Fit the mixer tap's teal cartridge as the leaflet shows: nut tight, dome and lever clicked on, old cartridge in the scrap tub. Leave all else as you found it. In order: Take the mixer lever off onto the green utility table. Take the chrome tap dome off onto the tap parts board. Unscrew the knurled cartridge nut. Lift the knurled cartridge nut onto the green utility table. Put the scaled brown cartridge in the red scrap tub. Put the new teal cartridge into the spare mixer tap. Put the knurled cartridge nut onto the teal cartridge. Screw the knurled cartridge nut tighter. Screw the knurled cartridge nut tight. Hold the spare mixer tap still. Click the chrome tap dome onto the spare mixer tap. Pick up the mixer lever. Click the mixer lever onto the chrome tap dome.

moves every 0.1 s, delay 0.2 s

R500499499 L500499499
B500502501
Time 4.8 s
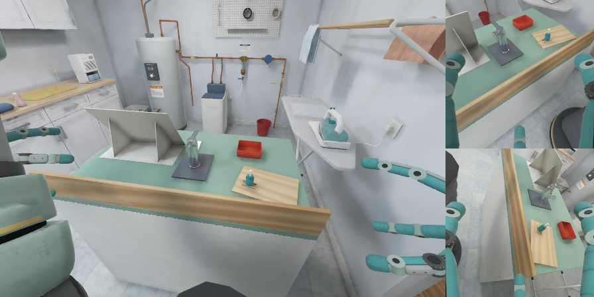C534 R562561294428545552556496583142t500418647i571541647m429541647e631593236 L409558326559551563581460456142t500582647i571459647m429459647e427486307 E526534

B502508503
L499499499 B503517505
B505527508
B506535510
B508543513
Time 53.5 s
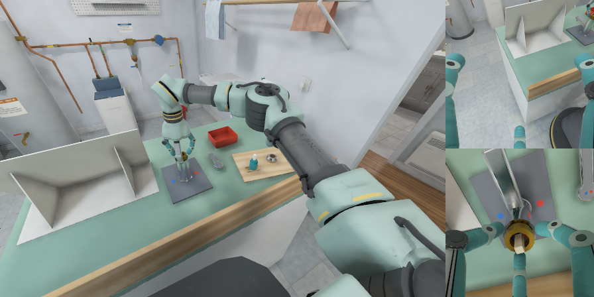C539 R463606373500600500590500456047t500469647i527515646m473515646e527544344 L368557220489551585585460535142t500582647i571459647m429459647e394484221 E475539

R502499499500569500500
R501498499500569500500e497512500
R501498499500569501500
R501499499500569500500
R502499499500569500500
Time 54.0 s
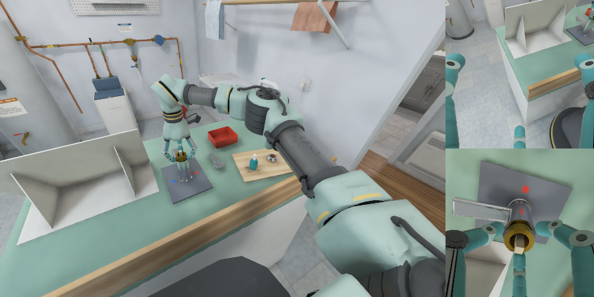C539 R462606373500600500504500400047t500468647i528515646m472515647e527548344 L368557220489551585585460535142t500582647i571459647m429459647e394484221 E475539

R502499499500569500500
R502499499500569500500
R502499500500569500500
R501499499500569500500
R501499499500569500500
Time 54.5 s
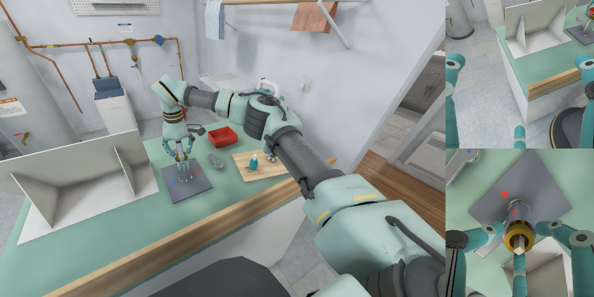C539 R463606373500600500419500441047t500468647i528515646m472515647e527552344 L368557220489551585585460535142t500582647i571459647m429459647e394484221 E475539

R501499499500569500500
R502498499500569500500
R502499499500566500500
R502499499501548500500e495511499
hold
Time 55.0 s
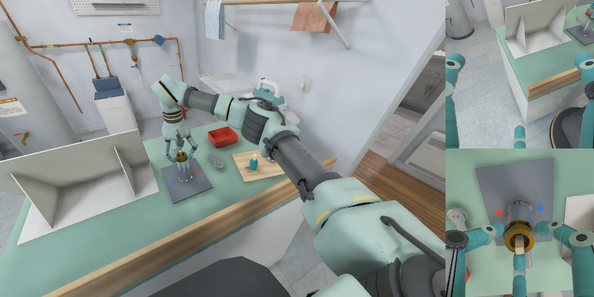C539 R463606373500600500403500525047t500468647i528515646m472515647e527555344 L368557220489551585585460535142t500582647i571459647m429459647e394484221 E475539

hold
hold
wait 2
Rt500509500i493496500m507496500
Rt500512500i490495500m510494500
Rt500512500i490495500m511494500
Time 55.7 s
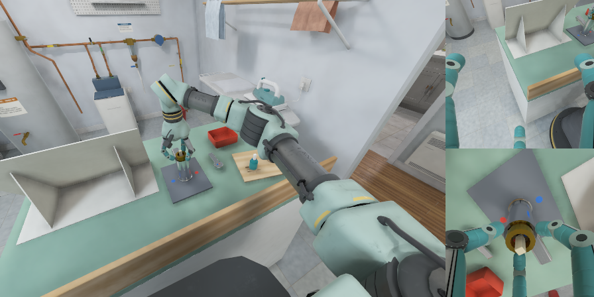C539 R463605373500600500416500555047t500468647i528515646m472515647e526557344 L368556220489551585585460535142t500582647i571459647m429459647e394484221 E475539

Rt500501499i499500499m502499499
Rt500507496i492495496m510495495
Rt500514493i483490491m518490490
Rt500518491i478488488m523487487
Rt500517492i479489489m522488488
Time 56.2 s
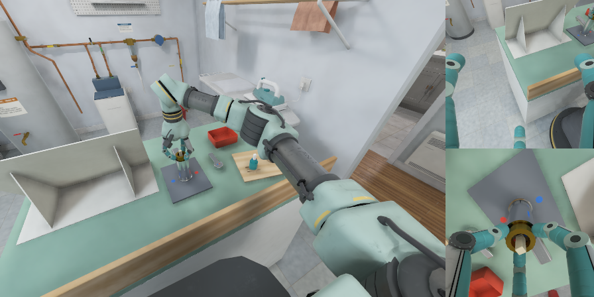C539 R463606373501600500416500554034t500476647i522512646m478513647e526557344 L368556220489551585585460535142t500582647i571459647m429459647e394484221 E475539

R501497500500496501500
R501495500500489501500
R501495500500474500500
R501495499500456500500
R501495499500442500500
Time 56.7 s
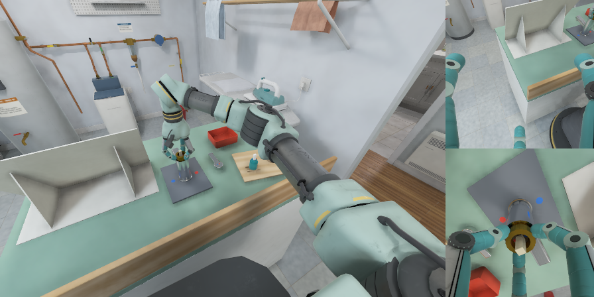C539 R463606373500600500411500545033t500477646i522512646m478511646e526557344 L368556220489551585585460535142t500582647i571459647m429459647e394484221 E475539

R501495499500435500500
R501495499500432500500
R501495499500432500500
R501495499500431501500
R501496498500432501500m523490488
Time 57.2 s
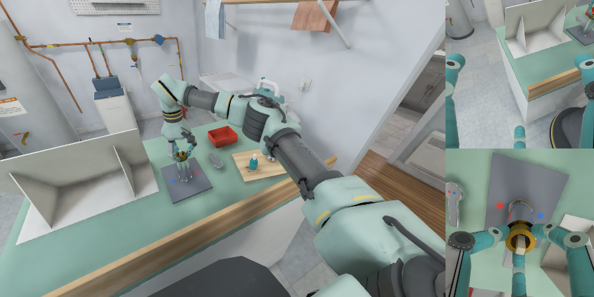C539 R463605373501600500405501469033t500477646i521512646m478511646e527553344 L368556220489551585585460535142t500582647i571459647m429459647e394484220 E475539

R501496498500431500500
R501496498500431500500
R501496498500431500500
R501496498500432500500
R502496497500432500500
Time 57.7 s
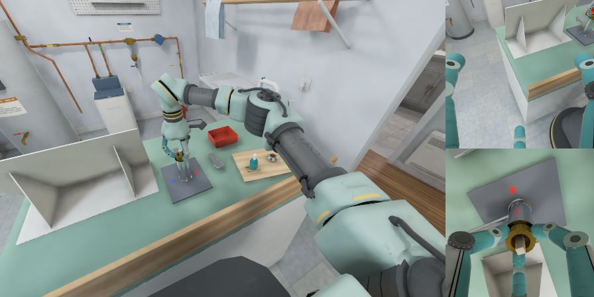C539 R463605373500600500472500404033t500477646i522512646m478512646e527549344 L368556219489551585585460535142t500582647i571459647m429459647e394484220 E475539

R502496497500431500500e497495499
R502496497500431500500
R502496498500431500500
R502496498500432500500
R503496498500432500500
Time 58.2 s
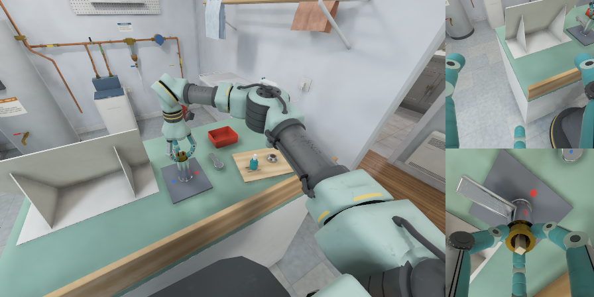C539 R463606373500600500563500423033t500477646i522512646m478512646e528546343 L368556219489551585585460535142t500582647i571459647m429459647e394484220 E475539

R503496498500432500500
R503496498500431500500
R503496498500431500500m523491489
R503496498500431500500
R503496499500432500500
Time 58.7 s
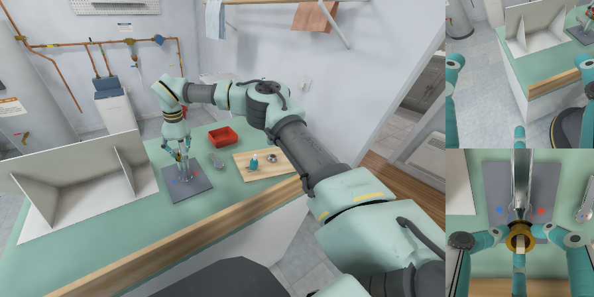C539 R463606373500600500598500518033t500477646i522512646m478512646e527542343 L368557219489551585585460535142t500582647i571459647m429459647e394484220 E475539

R503496499500432500500
R503498499500443500500
R502500499500463500500i477491489m521488489
hold
hold
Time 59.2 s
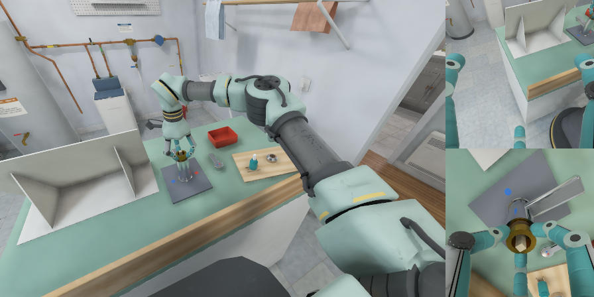C539 R463605373500600500554500584033t500477646i523511646m479514646e527540343 L368557220489551586585460535142t500582647i571459647m429459647e394484221 E475539

hold
hold
R502495499t500515494i477491489m521487489
R502491499
R502482500500502500500
R503474499500503500500
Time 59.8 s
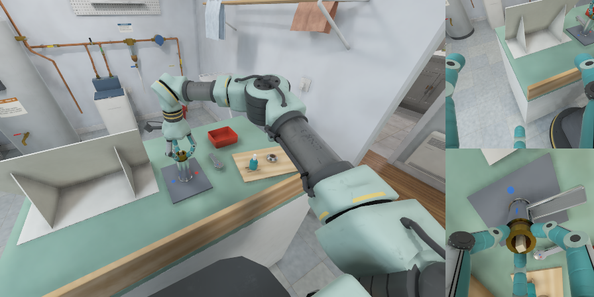C539 R463605373500600500547500589033t500477646i522511646m479513646e527540343 L368557220489551585585460535142t500582647i571459647m429459647e394484221 E475539

R507465499500505500500
R515462497500507500500
R531468496500509501500e530485503
R546480494500510501500
R560497494500510500500
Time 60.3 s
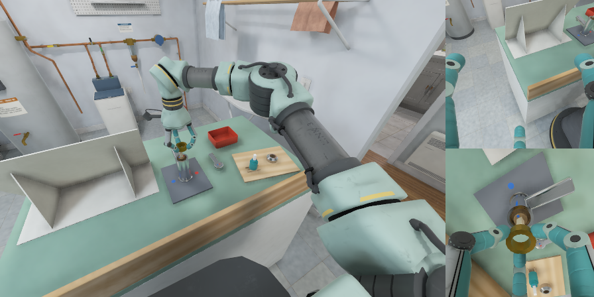C539 R466592373500600500553500585033t500477646i522512646m478512646e531532342 L368557220489551585585460535142t500582647i571459647m429459647e394484221 E475539

R567510493500510500500
R567522493500509500500
R563532492500509500500i477491488m522488488
R555542493499507500500
R545550494499506500500
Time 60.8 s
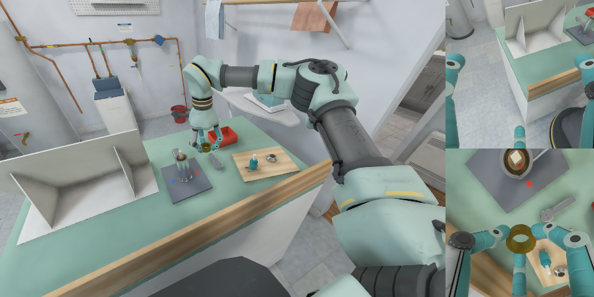C539 R491597371499600501564500577033t500477646i522512646m478512646e557534344 L368556220489551585585460535142t500582647i571459647m429459647e393484221 E475539

R533557496499505500500
R522560497
R512560498
R506556498
R503546498
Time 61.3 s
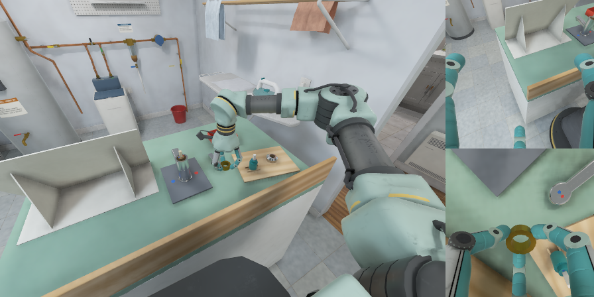C539 R504617369499600500569501572033t500477646i521513646m477512646e569545344 L368556220489551585585460535142t500582647i571459647m429459647e393484221 E475539

R501535499
R501522499
R500512499
R501505499i479490489m523490488
hold
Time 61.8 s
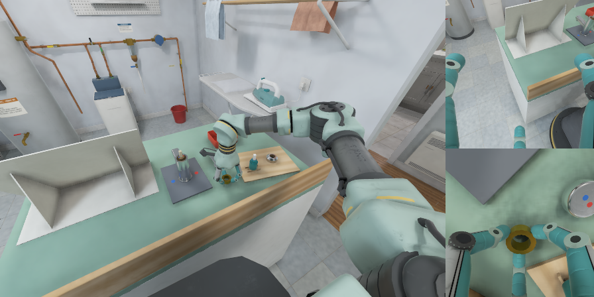C539 R505634369499600499569501572033t500477646i521513646m477512646e569556345 L368556220489551585585460535142t500582647i571459647m429459647e393484221 E475539

hold
Rt500511495i484492492m518492492
Rt500504499i494497498m506497498
Rt500499500i500501500m499500500
R501498499t500498500i501501500m498501500
R501492499501500501500t500497500i502502500m498501500
R501482499503499502500t500496500i503502500m497502500
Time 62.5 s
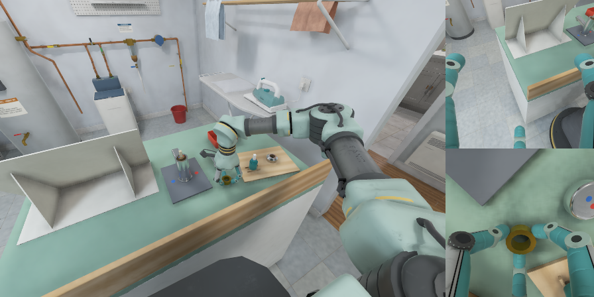C539 R505635369499600500569501572036t500476646i523513646m476513647e569557345 L368557220489551585585460535142t500582647i571459647m429459647e393484221 E475539

R501464499506497505500i503502500
R500448498510494508500t500497500i501501500m499501500
R497437498515491512500t500498500i501500500
R492433498519488514500t500498500
R483435499522487515500
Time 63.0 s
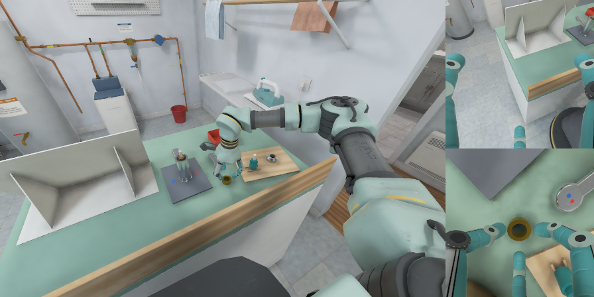C539 R504623369493600507566499575044t500471646i526516646m473515647e573552343 L368556220489551585585460535142t500582647i571459647m429459647e394484221 E475539

R472439500523487515500t500499500i501500500m500501500
R460446501523488515500
R451452502524488514500
R444459503524489513500
R441467503525489513500
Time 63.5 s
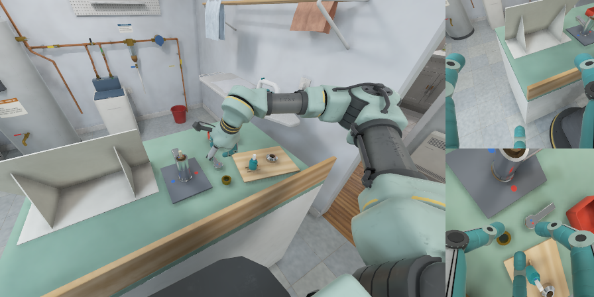C539 R493598370470589534553486583046t500469646i527515646m473516647e581543340 L367556220489551585585460535142t500582647i571459647m429459647e393484221 E475539

R440481503524490512500
R443496503523491511500
R454513502519494508500
R468526501513496506500
R483531500508498503500
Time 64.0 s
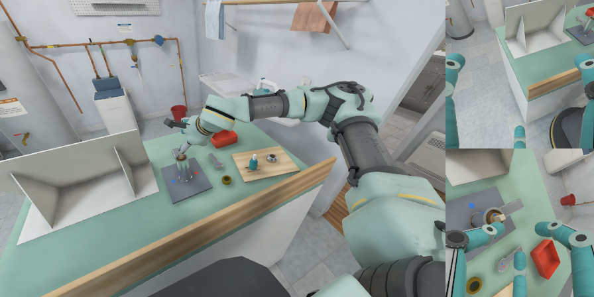C539 R469588373451568555545466583046t500469646i527515646m473516647e570543344 L368557220489551585585460535142t500582647i571459647m429459647e394484221 E475539

R493530499e491515503
R498522499e491494501
R501515499e492479500
Re492478499
R502502500
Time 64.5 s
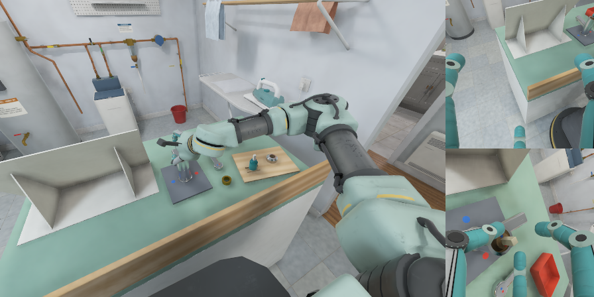C539 R462600373447560560544460580046t500469646i527515646m473516647e562549346 L368557220489551585585460535142t500582647i571459647m429459647e393485221 E475539

hold
hold
hold
hold
Rt500508500i493496500m507496500
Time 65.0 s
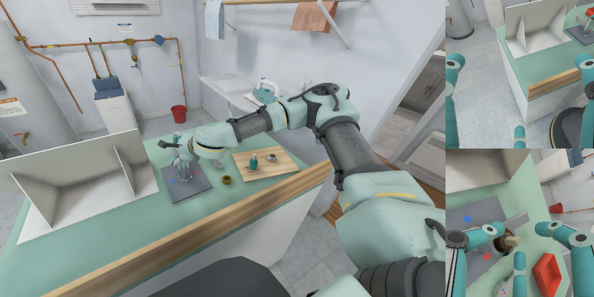C539 R462601373447560560545460580046t500469646i527515646m473516647e561545346 L368556220489551585585460535142t500582647i571459647m429459647e394484221 E475539

Rt500512500i490494500m510494500
Rt500512500i490494500m510494500
Rt500512500i490494500m511494500
Rt500501499i498499499m502499499
Rt500505498i494497497m507496497
Rt500504500i496498500m504497500
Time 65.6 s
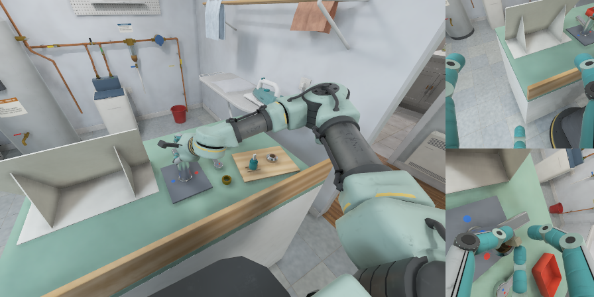C539 R462601373447560560544460580021t500483647i516509647m484510647e561545346 L368556220489551585585460535142t500582647i571459647m429459647e394484221 E475539

Rt500503501i498499501m503498501
Rt500497501i499499502m497501501
Rt500501499i500499500m502498499
Rt500505497i495497497m506496496
Rt500509496i491495494m511494494
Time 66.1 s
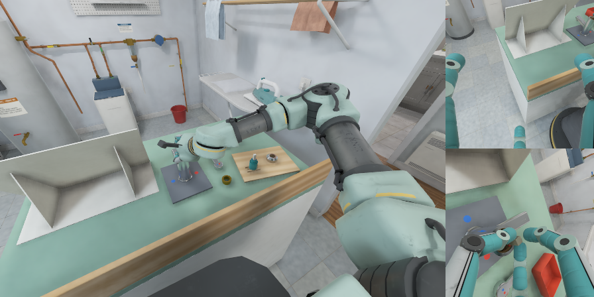C539 R462601373447560560544460580013t500485647i512507647m487508647e561545346 L368556220489551585585460535142t500582647i571459647m429459647e394484221 E475539

R501497499i492496496m509494495
R501492499i496498498
R501485499i498499499
R501476499m508493496
R502469499t500505498i499500499m506494496
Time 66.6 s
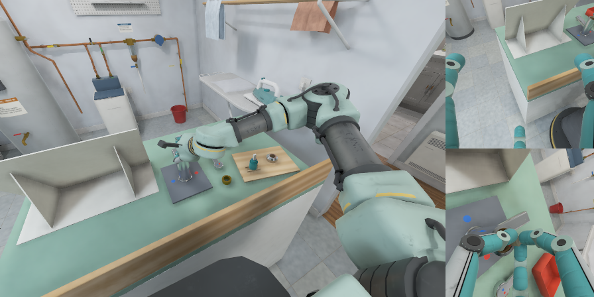C539 R462600373447560560544460580006t500488645i507504643m490507646e561544345 L368556220489551585585460535142t500582647i571459647m429459647e394484221 E475539

R502465499m506493496
R502468499
R501474499
R501483499
hold
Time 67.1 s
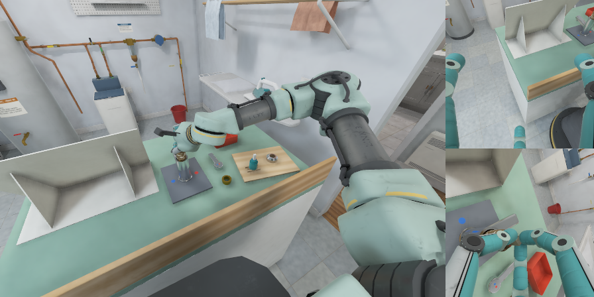C539 R462589373447560560544460580006t500488646i507504643m490507646e562537344 L368556220489551585585460535142t500582647i571459647m429459647e394484221 E475539

hold
Rt500506498i498499500m506492496
Ri498499499
Rt500506497i497499499m506491495
R502498500m507491495
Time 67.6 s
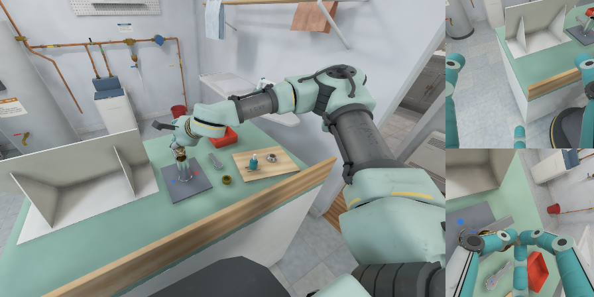C539 R462585373447560560544460580006t500488646i507504644m490507646e563535343 L368556220489551585585460535142t500582647i571459647m429459647e394484221 E475539

R505496506499502500500
R510493514498505500500
R518494530498510499500
R526496544498514499500
R532500555498516498500e506499499
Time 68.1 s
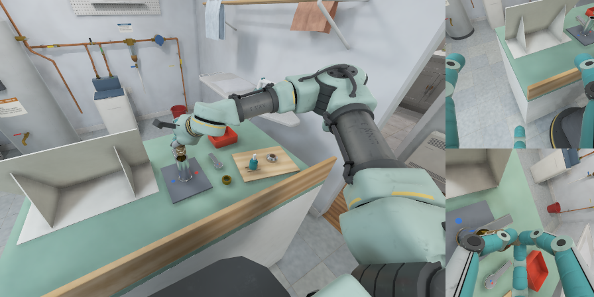C539 R463585375448561560546461580005t500488646i506504643m490507646e563534343 L368556220489551585585460535142t500582647i571459647m429459647e394484221 E475539

R535503560498517499500
R537504562498517499500
R537505563499518499500
R537505563500518499500t500507497i499500500
R537504563501518500500
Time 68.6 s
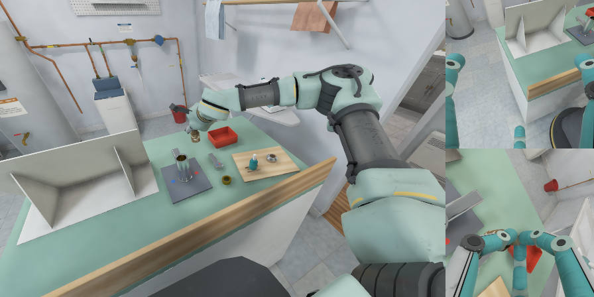C539 R475585397463564567561462569005t500488646i506504643m490507646e566535343 L368557220489551585585460535142t500582647i571459647m429459647e394484221 E475539

R537504562502517500500
R536506562503517501500
R534512559503516501500
R531520554504515501500
R525534542503512500500
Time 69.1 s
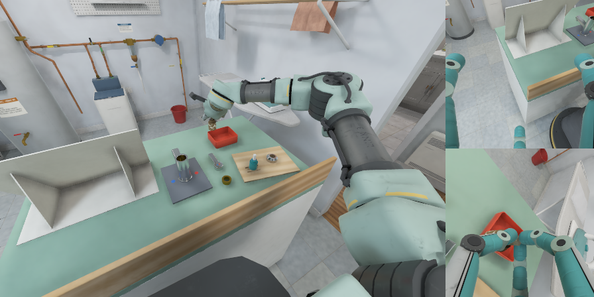C539 R491588423481564575576462552006t500488646i507504644m490507646e563539344 L368557220489551585585460535142t500582647i571459647m429459647e394484221 E475539

R518546529503509500500
R511555516m507490494
R505556507
R502547501
R501536499
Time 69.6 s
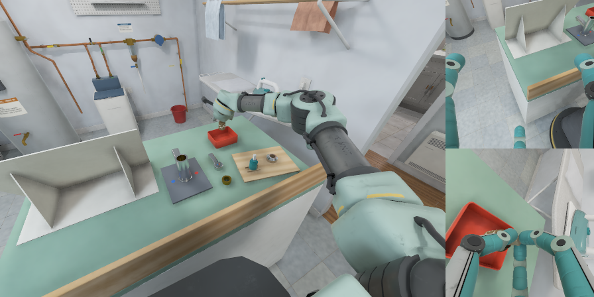C539 R501605441494561579584460537006t500488646i507504644m490506646e555554347 L368557220489551585585460535142t500582647i571459647m429459647e394484221 E475539

R500523498
R500514498
hold
hold
hold
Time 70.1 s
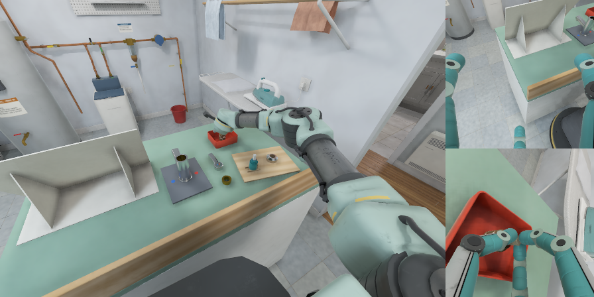C539 R501618441494561579584460537006t500488646i507504644m490506646e553560347 L368556220489551585585460535142t500582647i571459647m429459647e394484221 E475539

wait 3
Ri500500499m506491495
hold
hold
Rt500504498i500500501m503495497
Rt500499500m501500500
Rt500498500i501501500m499501500
R501497498t500497500i502501500m498501500
R501489498499501501500t500497500i504502500m496501500
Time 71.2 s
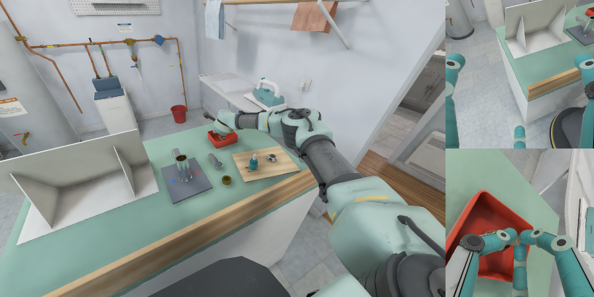C539 R501618441494561579584460537008t500486646i507504644m489507646e553561347 L368557220489551585585460535142t500582647i571459647m429459647e394484221 E475539

R502478497497501501500t500493500i507504501m493503500
R506462493491502502500i508505502
R510453486484504503500i507504502
R517455472478505504500i505503502
R524465458475506504500
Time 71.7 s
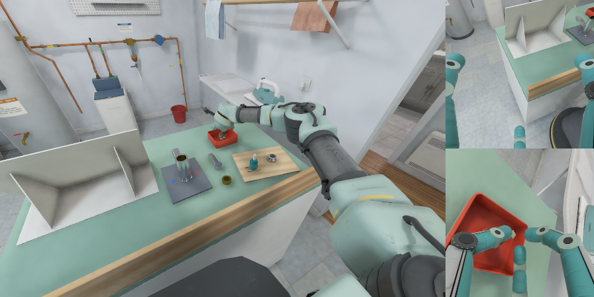C539 R502609439494566575586465538024t500479646i516509645m482510646e555554346 L368556220489551585585460535142t500582647i571459647m429459647e394484221 E475539

R532479447474507504500
R536489441474507503500i501501500
R538495438474507502500
R539498436474507502500
R539499436475508501500
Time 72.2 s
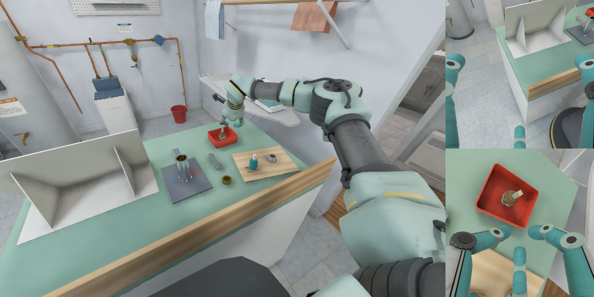C539 R512600421496586551590481539027t500478646i518511646m481511646e566542344 L368557220489551585585460535142t500582647i571459647m429459647e393484221 E475539

R539501436475509501500
R537505439474509500500
R534509444474509499500
R526514457477507499500
R518515471483506499500
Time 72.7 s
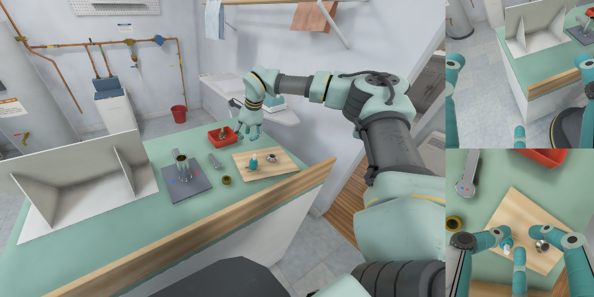C539 R529602393498599516595497532027t500478646i519511646m481511646e584538338 L368556220489551585585460535142t500582647i571459647m429459647e393484221 E475539

R510512484489504499500
R505506492
hold
hold
hold
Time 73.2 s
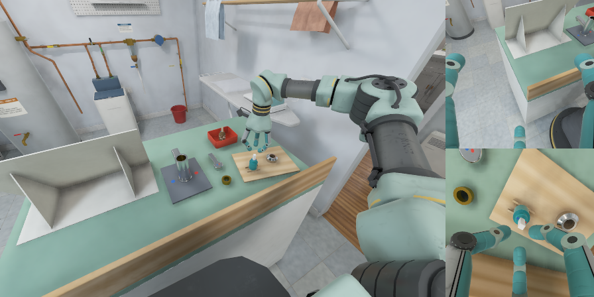C539 R533606385499600500596501527027t500478646i519511646m481511646e585539337 L367556220489551585585460535142t500582647i571459647m429459647e393484221 E475539

hold
R501506500501499500500
R501513501501498500500
R502524501501497500500
R502530501500497500500
R502528500
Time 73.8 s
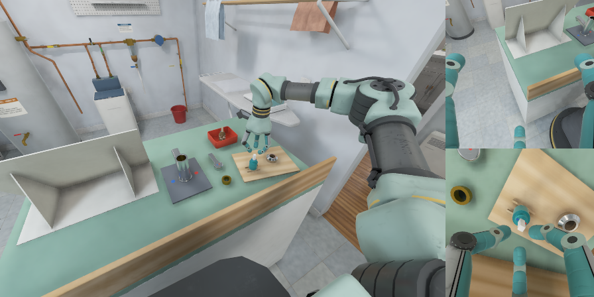C539 R533609385500600500596500528027t500478646i519511646m481511646e585540338 L368556220489551585585460535142t500582647i571459647m429459647e393484221 E475539

R501521500
R501511499
hold
hold
hold
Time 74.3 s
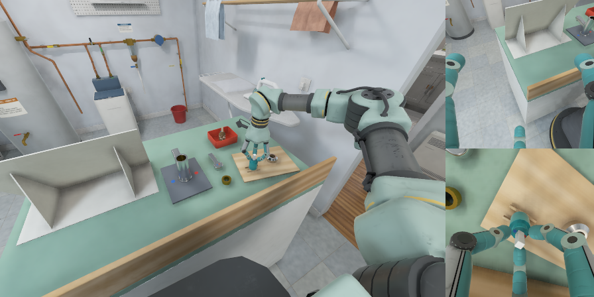C539 R534618386500600500595500530027t500478646i519511646m481511646e585545339 L368556220489551585585460535142t500582647i571459647m429459647e393484221 E475539

Rt500503500i497498500m503498500
Rt500504500m504498500
Rt500504500i497498500
Rt500504500i496498500m504498500
Rt500504500i496498500m504498500
Rt500504500i496498500m504498500
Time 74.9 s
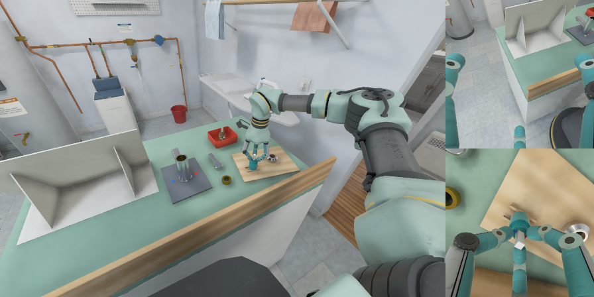C539 R534618386500600500595500530020t500482646i516509646m485509646e585545339 L368556220489551585585460535142t500582647i571459647m429459647e393484221 E475539

Rt500504500i496497500m504498500
Rt500504500i496497500m504497500
R500499499t500504500i498499500m500499500
Rt500501499i497498498m503498498
Rt500504498i493496496m507496496
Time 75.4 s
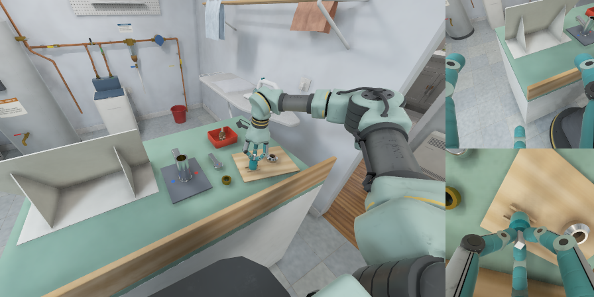C539 R534618386500600500595500530010t500488647i511507647m489507647e585545339 L368556220489551585585460535142t500582647i571459647m429459647e393484221 E475539

Rt500505497i491495495m510495495
Rm509496495
R501495499i492496496
R501490499m508496496
R500478499500499500500
